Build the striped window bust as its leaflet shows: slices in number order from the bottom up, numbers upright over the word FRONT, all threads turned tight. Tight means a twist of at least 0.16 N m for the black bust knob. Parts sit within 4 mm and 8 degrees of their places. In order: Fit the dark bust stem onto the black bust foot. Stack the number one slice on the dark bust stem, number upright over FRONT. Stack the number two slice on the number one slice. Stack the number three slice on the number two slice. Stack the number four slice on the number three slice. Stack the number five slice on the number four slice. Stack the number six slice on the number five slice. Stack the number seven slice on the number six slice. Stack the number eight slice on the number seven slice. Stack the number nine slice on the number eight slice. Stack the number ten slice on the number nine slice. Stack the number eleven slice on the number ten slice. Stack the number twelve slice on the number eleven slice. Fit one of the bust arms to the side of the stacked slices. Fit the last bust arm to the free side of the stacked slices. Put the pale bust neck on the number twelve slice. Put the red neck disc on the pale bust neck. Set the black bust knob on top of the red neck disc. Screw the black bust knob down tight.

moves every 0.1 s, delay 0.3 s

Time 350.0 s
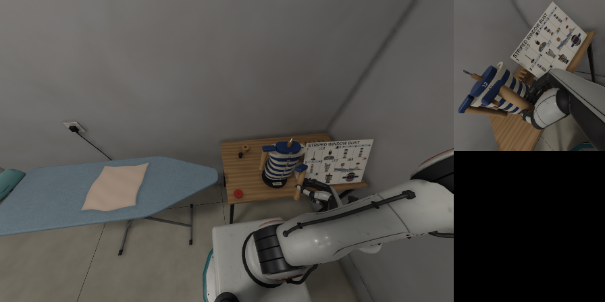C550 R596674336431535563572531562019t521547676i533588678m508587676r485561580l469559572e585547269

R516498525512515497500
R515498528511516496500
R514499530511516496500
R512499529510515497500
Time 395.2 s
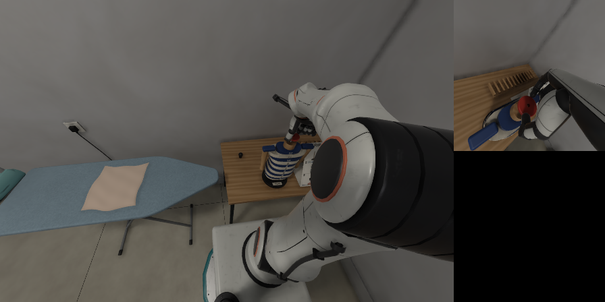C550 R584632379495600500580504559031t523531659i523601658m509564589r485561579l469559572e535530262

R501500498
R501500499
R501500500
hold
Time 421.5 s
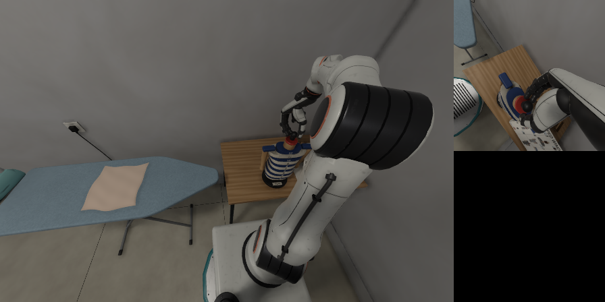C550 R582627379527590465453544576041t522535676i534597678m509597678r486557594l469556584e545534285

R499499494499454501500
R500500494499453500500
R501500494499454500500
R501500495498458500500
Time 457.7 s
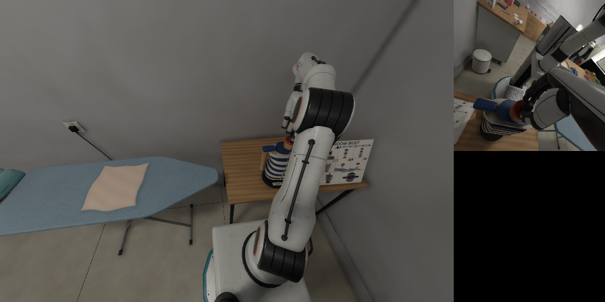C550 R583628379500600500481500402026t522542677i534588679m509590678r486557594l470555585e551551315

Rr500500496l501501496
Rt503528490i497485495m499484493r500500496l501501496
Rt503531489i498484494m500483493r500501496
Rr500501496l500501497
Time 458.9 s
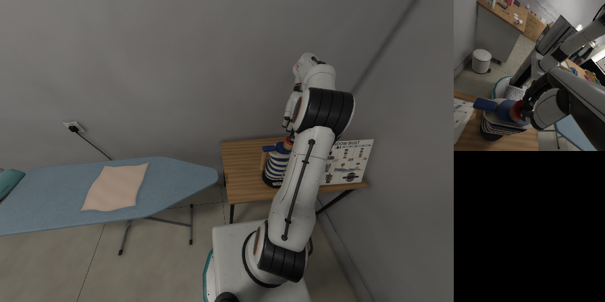C550 R583629379500600500481500402021t522545676i535586678m509587678r486559581l469559573e552551315

R500497498501518500500
R500497498500517501500
R500497498500517501500t507531489i496485495r500501499l500500499
R500497498501518500500
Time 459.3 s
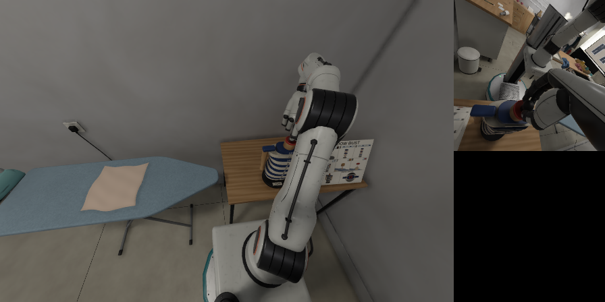C550 R583629379500600500462500407021t519545676i535585677m509588678r485560580l469559573e554552315

R499497498501517500500
R499497499501511500500
Rt510531489m499482492r500501500
R499497499
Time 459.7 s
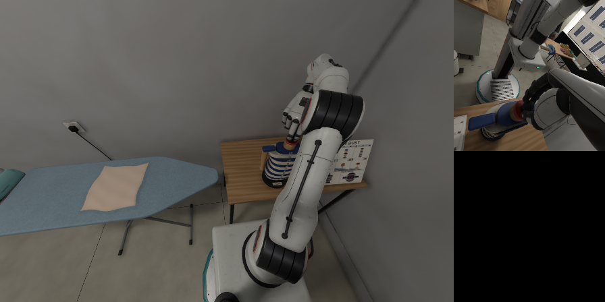C550 R583629379500600500440500420021t518545676i534585678m509588678r486561579l468559572e557553315

hold
R499497499500502500500
R499497499500504500500
R500497499501506500500t511531489
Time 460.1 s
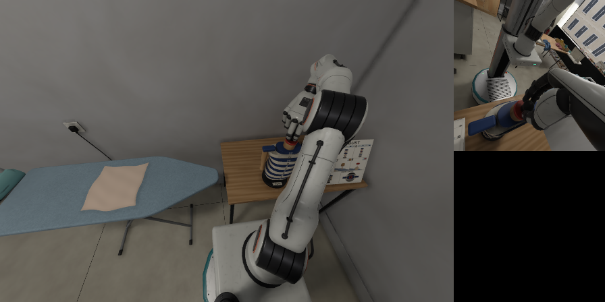C550 R583629379500600500436500424021t518545676i534585678m509588678r486561579l468559572e558552314

R500497499501507500500
R500497499500508500500
hold
R499497499501503500500
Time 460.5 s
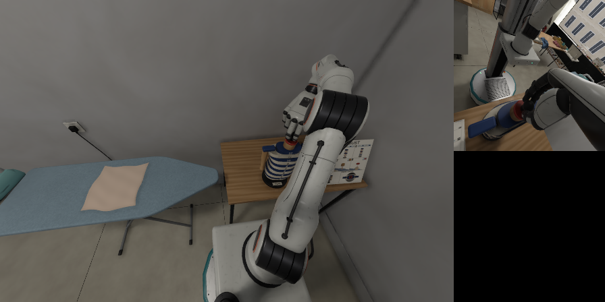C550 R583629379500600500432500427021t519545676i534585678m509588678r486561579l468559572e558552314

hold
hold
Rt507525492i498489496m499485494
Rt503510498i499496499m500494498
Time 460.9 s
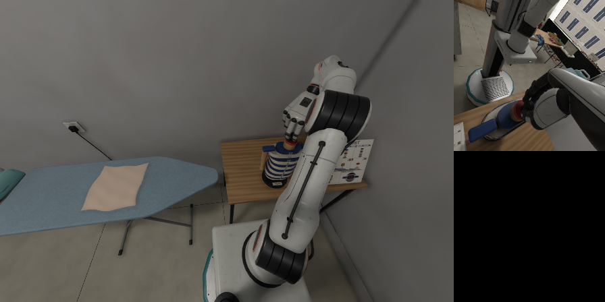C550 R583629379500600499427500431020t521545676i534585677m509588678r486561579l468559572e559552313

Rt500499500i500501500m500501500
hold
Rt500499500i500502500m500501500
Rt500498499m500502499
Rt500496499i499505499m500505499r500499501l500499501
Rt500490500i500511500m500511499r500498506l501498505
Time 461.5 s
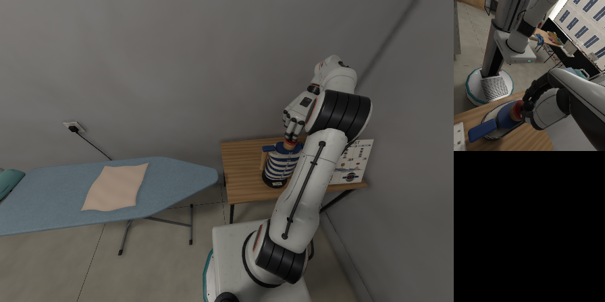C550 R583629379500600500427500432025t522543676i535587678m508590679r486561579l468559572e559552313

Ri499513500m500508500r500498505l502496506
Rt500496501i500507500m500504500r500498508l501498507
Ri500501500r500500506
Ri500498500r500500505l501499504
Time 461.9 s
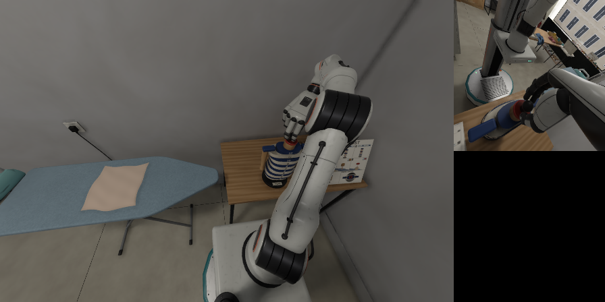C550 R583628379500600500427500432041t522535676i534596678m508598678r486559583l469557575e559552313

Rm500499500r500500503l501500502
R500499499500497500500r500500503l501500503
R500499499500493500500r500499502
R499499499500486500500r500499502l500500502
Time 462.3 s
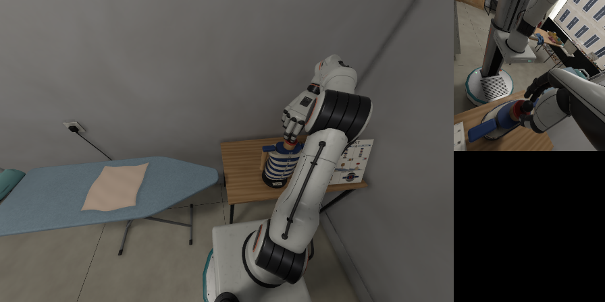C550 R583628379500600500427500432045t522534677i534599678m508600678r486559590l470555582e559552313

R499499498500480500500
R499499499500475500500
R499500499499474500500
R499500499499477499500
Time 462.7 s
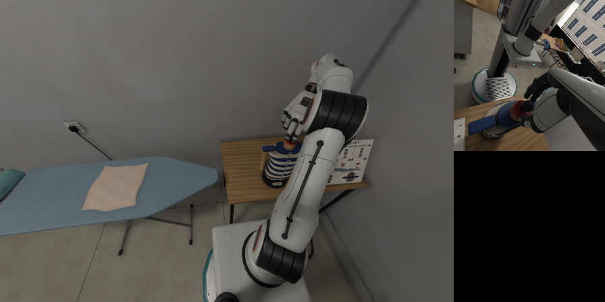C550 R583628379500600500438500421044t522534677i534599678m508599678r486558593l470555584e558552314

R499500499499480499500
R499499499499486499500
R499499499500492499500
R500499499500496500500
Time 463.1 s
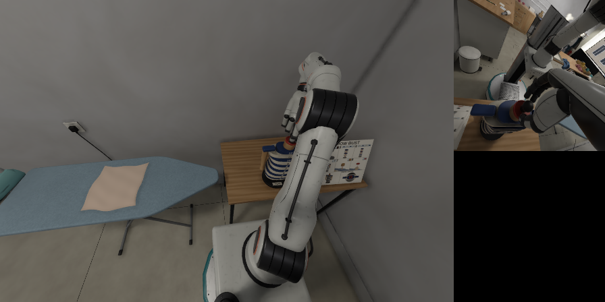C550 R583628379500600501470500405044t522534677i534599678m508599678r486557593l469555584e554552315

R500499498
hold
hold
Rt500502500i500499500m501498500
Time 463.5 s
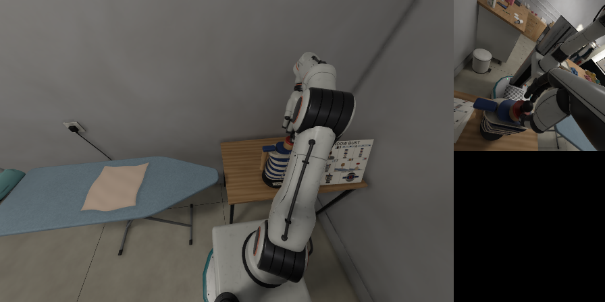C550 R583628379500600500482500402044t522534677i534599678m508599678r486557593l469555584e552551315

Rt500505500i500496500m501495500
Rt500505500m500495500
Rt500505500i500496500m500495500
Rt500504500i500496500m500495500
Rt500504500i500496500m500495500
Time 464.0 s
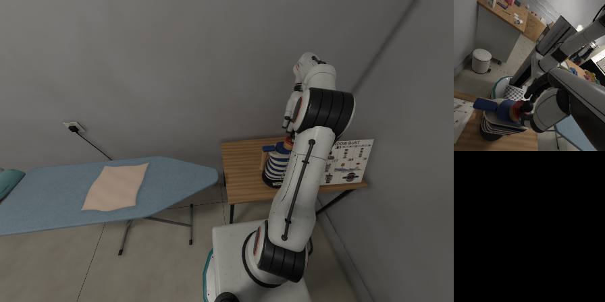C550 R583628379500600500481500402040t522536677i534598678m509597678r486557593l469555584e552551315

Rt499504500i500496500m500495500
Rt499500500i500496501m500500499
Ri500496500m500500499
Ri500495500
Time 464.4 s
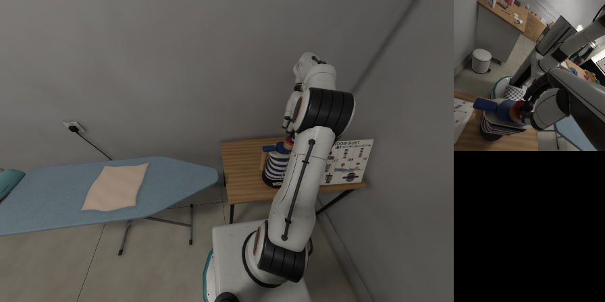C550 R583628379500600500481500402029t522541677i534592678m509591678r486557593l469555584e552551315

Rt500505499i499497499m500498499
Rt501518495i498491497m499492497r500500497l501501497
Rt503530491i498486495m499486495r500500496l501501496
Rt503533488i498483494m499484494r500500496
Rr500500496l501501496
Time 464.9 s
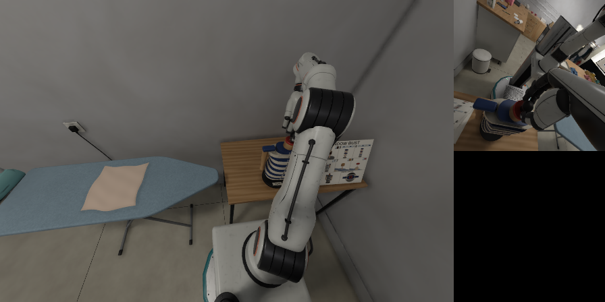C550 R583628379500600500481500402027t521541677i534588679m509591678r486557593l469555584e552551315

Rr500500496
Rr500501496l501501497
Rr500501496l500501497
hold
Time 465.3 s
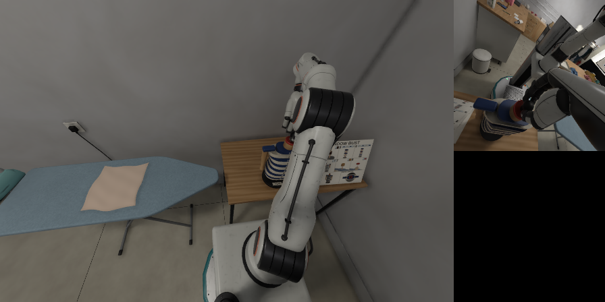C550 R583629379500600500481500402021t521545676i535586678m509589677r486558589l470556580e552551315

Rr499501496l500501497
hold
Rr499501497l500501498
R499498498500501500500
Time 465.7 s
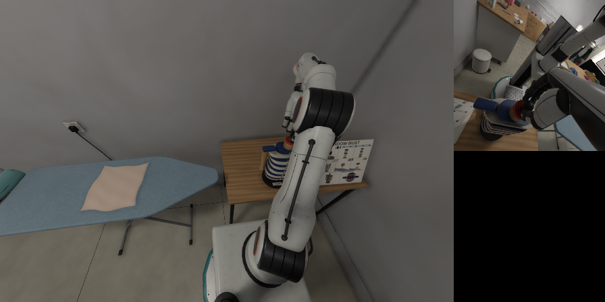C550 R583629379500600500482500402021t521545676i535586678m509589677r486558584l470558576e552551315

R499498498500505500500r500502498l500501499
R499498498500510500500
R499498498500512500500
R499498498500513500500
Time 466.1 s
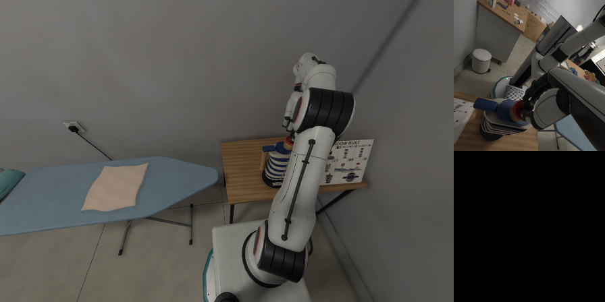C550 R583629379500600500481500402021t521545676i535586678m509589677r486559580l469559573e552551315

R499497498501513500500t507531489i496485495m499484493
R499497498501512500500
R498497498500508500500
Rt511531489m500483493
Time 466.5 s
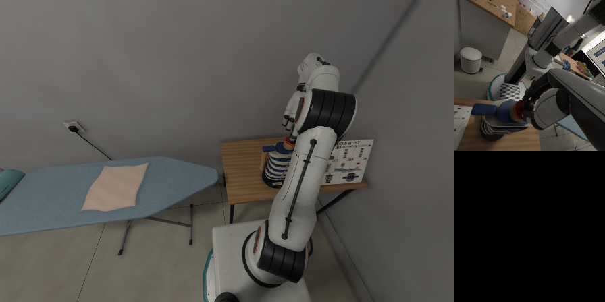C550 R583629379500600499466499406020t518546676i535584677m509589678r486561579l469560572e554552316

hold
hold
R498496498501504500500t512531489
R498496498501507500500
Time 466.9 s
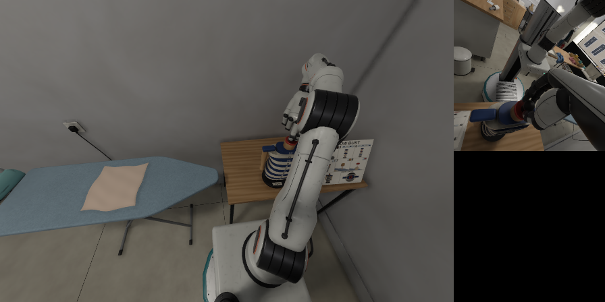C550 R583629379500600499456499410020t516546675i534584677m508589678r486561579l469560572e555553316

R498497498501508501500t513531489
R498496499501508501500
R498496499500506500500
hold
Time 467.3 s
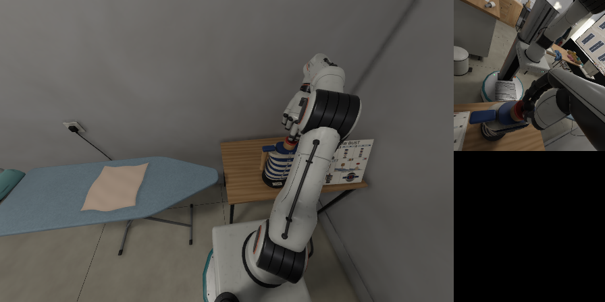C550 R583629379500600500451500413020t516546675i534584677m509589678r486561579l469560572e555553315

hold
Rt508523493i497490497m499487495
Rt503508498i499497499m500495498
Rt500499500i500501500m500501500
Rt500499500i500501500
Rt500499500i500501500m500502500
Rt500499499i500501499
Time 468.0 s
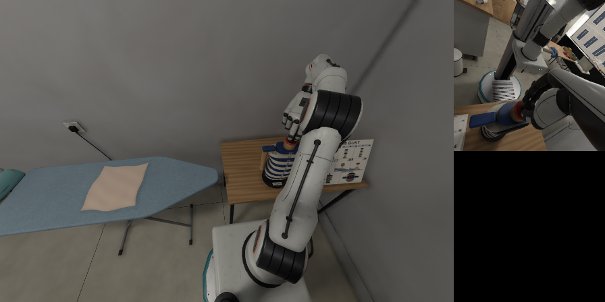C550 R583629379500600499447499415020t520545676i534583677m508589678r486561579l469560572e556553315

Rt500496499i500506499m500505499r500499502l500499502
Rt501489500i500514500m500511500r500496504l500500504
Rt501484501i500520500m500513500r500498508l500498505
Rt501490500i499513500m500507500r500499506l501497508
